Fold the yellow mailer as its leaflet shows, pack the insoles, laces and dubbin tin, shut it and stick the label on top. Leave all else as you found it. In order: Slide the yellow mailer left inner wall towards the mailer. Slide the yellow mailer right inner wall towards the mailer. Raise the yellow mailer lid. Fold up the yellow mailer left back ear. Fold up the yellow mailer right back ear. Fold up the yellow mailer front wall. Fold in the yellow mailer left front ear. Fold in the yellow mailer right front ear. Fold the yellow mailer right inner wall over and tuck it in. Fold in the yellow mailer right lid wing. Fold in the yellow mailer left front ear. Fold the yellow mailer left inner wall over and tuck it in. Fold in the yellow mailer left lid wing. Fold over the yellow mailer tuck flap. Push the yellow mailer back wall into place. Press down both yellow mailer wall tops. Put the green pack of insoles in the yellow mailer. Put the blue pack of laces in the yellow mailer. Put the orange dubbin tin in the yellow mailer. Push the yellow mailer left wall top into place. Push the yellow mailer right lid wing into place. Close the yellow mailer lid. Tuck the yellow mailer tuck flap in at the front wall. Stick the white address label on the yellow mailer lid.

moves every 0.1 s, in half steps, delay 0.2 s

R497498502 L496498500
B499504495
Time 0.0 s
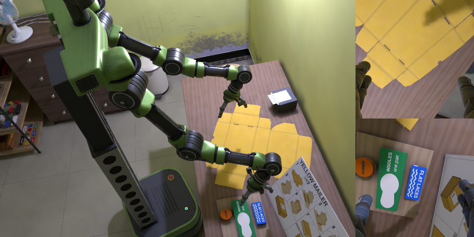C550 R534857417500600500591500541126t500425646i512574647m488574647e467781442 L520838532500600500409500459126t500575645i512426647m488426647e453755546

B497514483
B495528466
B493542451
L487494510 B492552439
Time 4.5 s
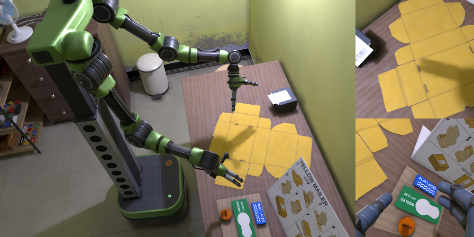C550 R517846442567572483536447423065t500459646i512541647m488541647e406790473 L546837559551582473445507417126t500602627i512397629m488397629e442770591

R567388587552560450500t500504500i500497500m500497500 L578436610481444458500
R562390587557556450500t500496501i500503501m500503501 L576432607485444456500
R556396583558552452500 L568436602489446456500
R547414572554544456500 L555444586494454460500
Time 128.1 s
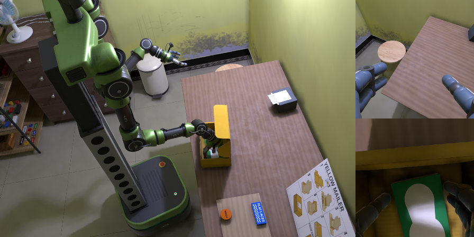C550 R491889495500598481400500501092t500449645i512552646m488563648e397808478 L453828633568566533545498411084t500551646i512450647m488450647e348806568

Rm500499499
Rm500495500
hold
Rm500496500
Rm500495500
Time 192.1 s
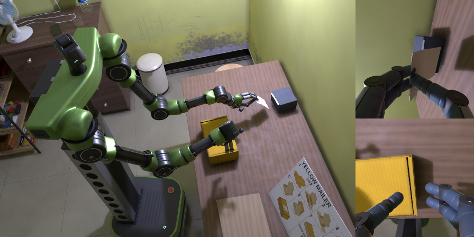C550 R508856488500600500516500401034t500474645i512525647m488525646e430819447 L551861567595524521478597489000t500501641i512493647m488492647e414836543

L411466369507510517500t500487494
L399472376526506518500
L381476393532504516500
L368476407530502513500
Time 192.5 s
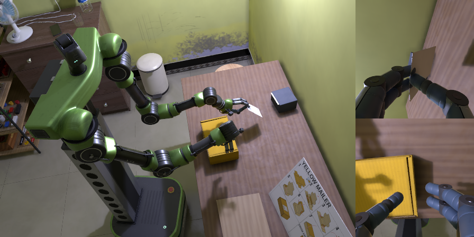C550 R508856488500600500516500401034t500474645i512525647m488525646e430819447 L536854545594532513470594484000t500502641i512493647m488492647e403838539

L358478421523502508500
L355480430517502502500t500488495i500527483m500526484
L355490430508502493500
L365502426500502484500
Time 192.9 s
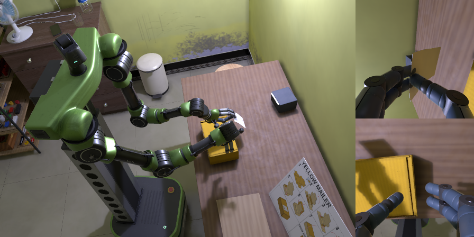C550 R508856488500600500516500401034t500474645i512525647m488525646e430819447 L513851529591537518463593500000t500502641i512493647m488492647e386839541

L395518426491502475500
L428530433485504474500
L463526454487504480500
Lt500489496i500528483
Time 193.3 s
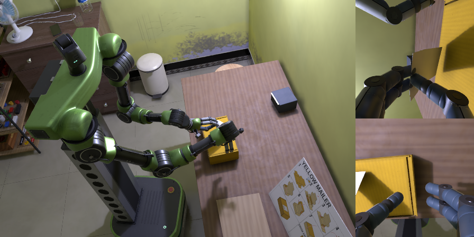C550 R508856488500600500516500401034t500474645i512525647m488525646e430819447 L490852516595526517474596499000t500502641i512493647m488492647e370836552

hold
L498500497
hold
R497498504 L499498498t500491497i500524485m500523486
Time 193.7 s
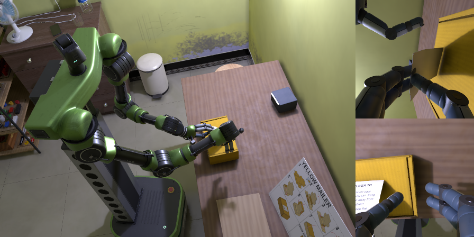C550 R508856488500600500516500401034t500474645i512525647m488525646e430819447 L489854513596523515478597496000t500502642i512493647m488492647e369836554

R500502525 L512492500500498500500t500494499i500522487m500521488
R503508551 L524488502500494500500t500495500i500520488m500519489
R507512574 L523496501t500496500i500519489m500518490
R509512586 L513510499t500497500i500518489m500517490
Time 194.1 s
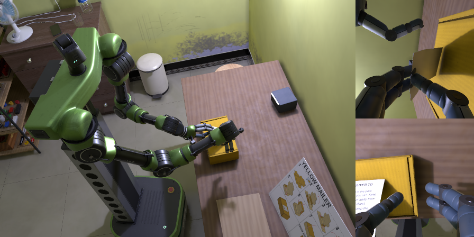C550 R508856492500600500516500401034t500474645i512525647m488525646e430818448 L490853513596523516478597496000t500503642i512493647m488492647e370836553

R510512593 L499528498502498499500i500518490m500516491
R507514590 L489536497i500517490
R493526573 L482540496t500498500i500518490
R480538550 L482540496i500517490
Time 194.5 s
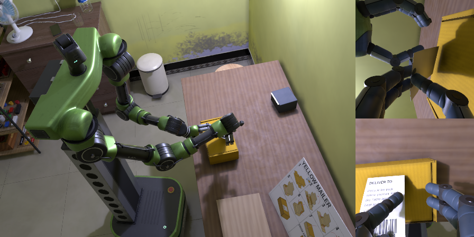C550 R510859507500600500516500401034t500474645i512525647m488525646e434813456 L492857513596522518478598496000t500503642i512493647m488492647e372837552

R472544532 L487528498
R472544520
R479538512 Li500516491
R487532505 Lm500515492
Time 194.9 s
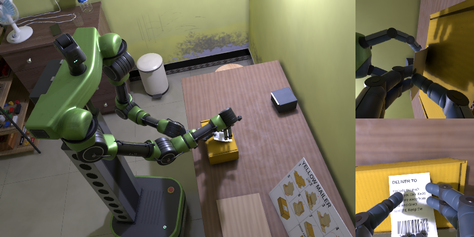C550 R507865514500600500516500401034t500474645i512525647m488525646e432813459 L490862513596522518478598496000t500504643i512494647m488492647e370836554

R496526500
R497526499 Li500515492
R495522498m500501501
R492518498m500502502
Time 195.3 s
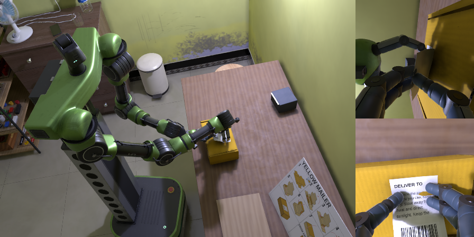C550 R506870516501600500516500401033t500474645i512525647m488524645e431814459 L490862513596522518478598496000t500505643i512495647m488492647e370836554

R491516496498502501500
Rm500502503
Rt500499501
Rm500503503 Lt500501500i500496500m500496500
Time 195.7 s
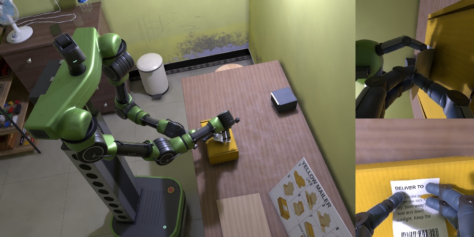C550 R506870516501600500516500401033t500475645i512525646m488524645e432813460 L490862513596522518478598496000t500505643i512495647m488493647e370836554

Lt500501500
Rm500504503 Lt500500501i500496499m500496499
Rt500498501 Li500496499m500496499
Li500496499m500496499
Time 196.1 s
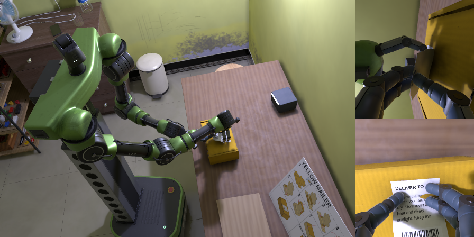C550 R506870516501600500516500401032t500475645i512525646m488523646e432813460 L490862513596522518478598496000t500505643i512491647m488489647e370836554

Rm500505502 Lt500501500i500496499m500496499
Li500496499m500496499
Rm500506502 Li500494500m500495500
Rt500497501m500506502 L499498498i500492502m500493501
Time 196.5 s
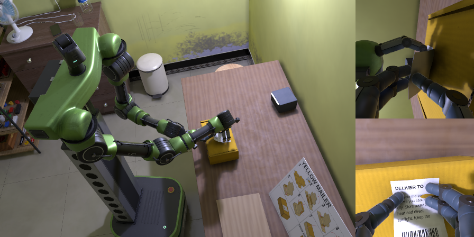C550 R506870516501600500516500401032t500475645i512525646m488523647e432813460 L490862513596522518478598496002t500505643i512486646m488484646e370836554

Rm500506502 Lt500499500i500495502m500496501
Li500499501m500499501
Rm500507502 Li500502500
hold
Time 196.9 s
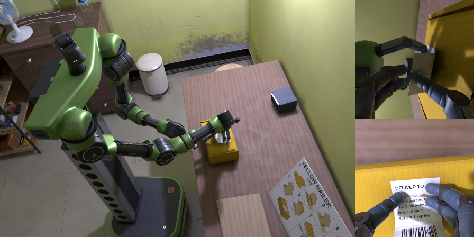C550 R506870516501600500515500401033t500475646i512525646m488523647e431814460 L490862512596522518478598496009t500505644i512479647m488478646e370836554

Li500500499
Li500499500
Rm500507501
Rt500496500m500508501 L500500500
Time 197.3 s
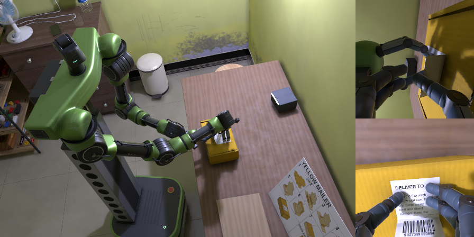C550 R506870516501600500515500401033t500475646i512525646m488524647e431814459 L490862512596522518478598496008t500505644i512481647m488479647e370836554

L500502500
hold
Ri500501501m500507502
Rt500498501m500504501
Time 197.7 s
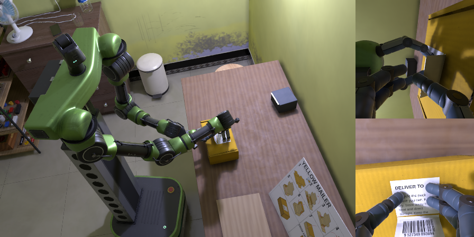C550 R506871516501600500515500401034t500474645i512524646m488525646e431814459 L490862512596522518478598496007t500504643i512480647m488479647e370836554

Rt500503500i500498500m500498500
Rt500506499i500496499m500495499
R493516495 L493500499
R494518494t500505499 L480500497
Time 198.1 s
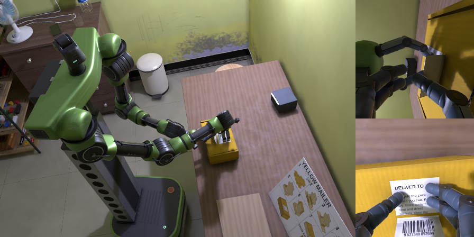C550 R506871516501600500515500401031t500476644i512523646m488524646e431814459 L490862513596522518478598496007t500504643i512480647m488479647e370836554

Rt500503500i500498500m500498500 L462498494
Rt500501501i500500501m500500501 L444498490
R495518496t500500501m500501501 L424500487
Ri500501501 L410500486i500499500
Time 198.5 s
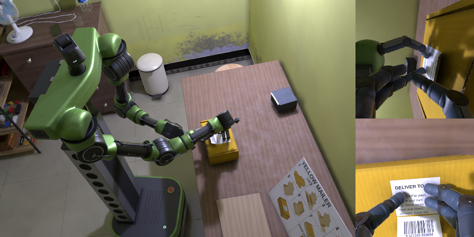C550 R506871516501600500515500401028t500477644i512522645m488522645e431814459 L484862512596522518478598496008t500505643i512480647m488479647e368835557

Rt500499501m500502501 L410516486498502508500
Ri500502501 L426544491496502518500
R494518494499500503500t500498501 L449568494495504528500
L467576498495504532500
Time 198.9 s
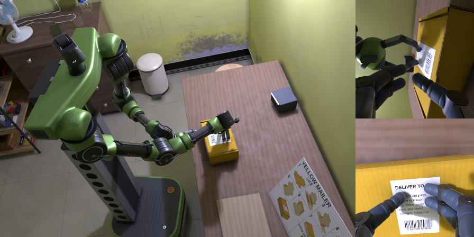C550 R506871516501600500515500401028t500477644i512522645m488522646e431814459 L469865509595526517474597495008t500505643i512479647m488479647e367832568

L478560498495504528500
Rm500502501 L488534500
hold
hold
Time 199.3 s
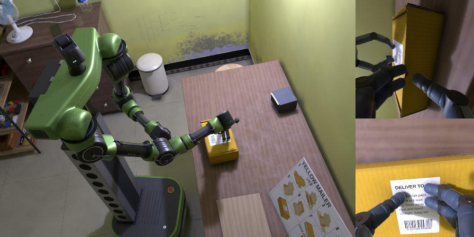C550 R506871516501600501515500401028t500477644i512522645m488522646e431814459 L465876509590541514459591493008t500505644i512479647m488479647e366832568

hold
L509516500
L518532499
L525538500
L526534502
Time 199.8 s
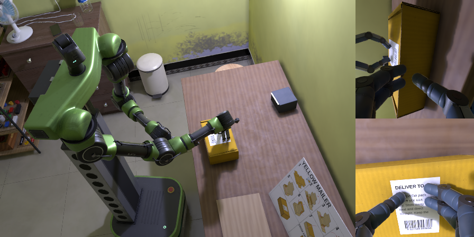C550 R506871516501600501515500401028t500477644i512522645m488522646e431814459 L466879509590542514459591493008t500505644i512479647m488479647e366832566

L527522503
R492518493 L525512504
R475516491 L518504504
R452514488
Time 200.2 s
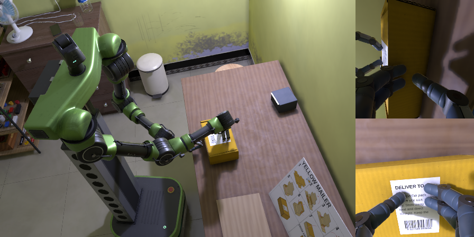C550 R506871516501600501515501401028t500477644i512522645m488522646e431814459 L470884510590542514459591493008t500505644i512479647m488479647e366833562

R429512484
R421510482
R422506484
R430502486
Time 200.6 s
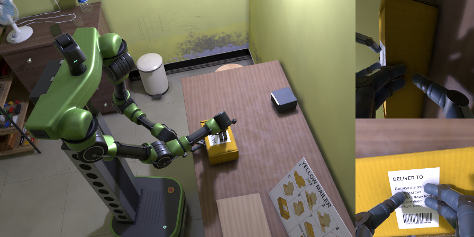C550 R497871514501600501515500401029t500476645i512522646m488522646e423821456 L472884510590542514459591493008t500505644i512479647m488479647e366834561

R449482490i500502501
R469460490 L496498497
R485440474t500498500m500501500 L476496495
R490434449m500501500 L453492494
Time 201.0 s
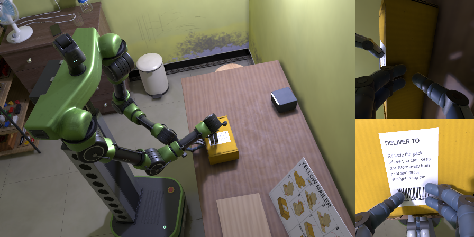C550 R488870513500600500515500401031t500475645i512524646m488524647e416826454 L472884510590542514459591493008t500505644i512479647m488479647e366834562

R492446436t500499500 L448488506
R493466454 L464488509
hold
hold
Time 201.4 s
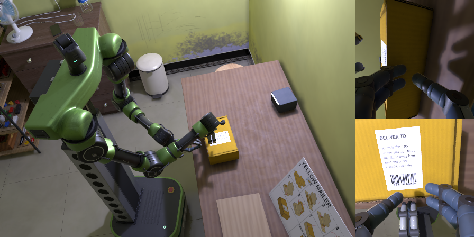C550 R487860505500600500515500401033t500474645i512524647m488524647e415828450 L465882510590542514459591493008t500505644i512479647m488479647e365831567

hold
R498486467 L488484527
R494470432 L477470554
R492460408 L468458575
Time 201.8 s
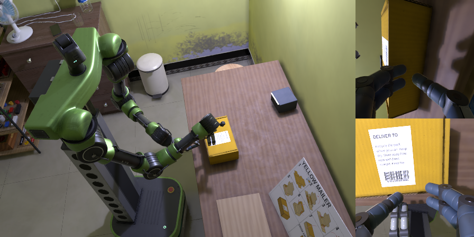C550 R487859503500600500515500401034t500474645i512524647m488524647e415828450 L464882511590542514459591493008t500505644i512479647m488479647e364831568

R492458404 L466456579
R493464414 L467450589
R495470429 L470448599
R496482456 L476452593
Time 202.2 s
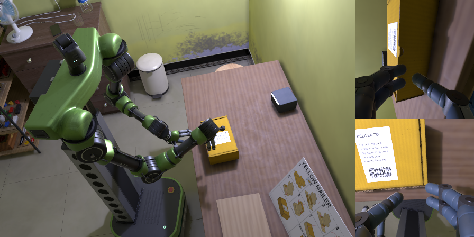C550 R486852489500600500515500401034t500474645i512524647m488524647e413830444 L459875524590542514458591493008t500505644i512479647m488479647e349824572

L480460575502500499500
L488474544
hold
L498496505500500500500
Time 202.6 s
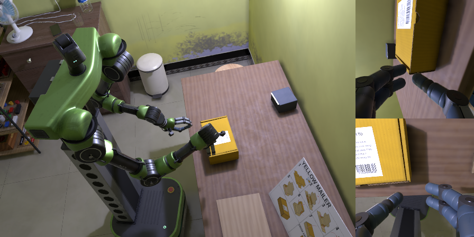C550 R485849481500600500515500401034t500474645i512524647m488524647e413830442 L456867539590542514458591493008t500505644i512479647m488479647e331816557

hold
hold
hold
hold
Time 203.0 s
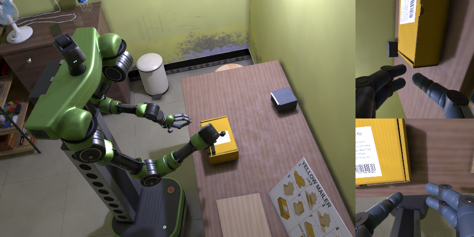C550 R486849481500600500515500401034t500474645i512524647m488524647e413830442 L455866540589543514458591493008t500505644i512479647m488479647e330816555

hold
hold
hold
hold
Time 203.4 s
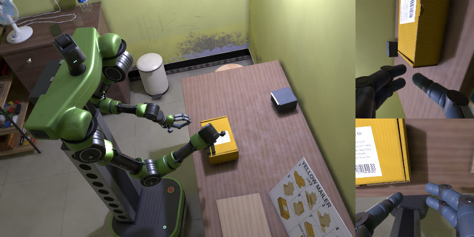C550 R486849481500600500515500401034t500474645i512524647m488524647e413830442 L455866540589542514458591493008t500505644i512479647m488479647e330816555

hold
hold
hold
hold
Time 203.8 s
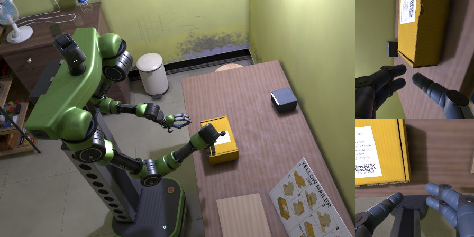C550 R486849481500600500515500401034t500474645i512524647m488524647e413830442 L455866540589542514458591493008t500505644i512479647m488479647e330816556

done
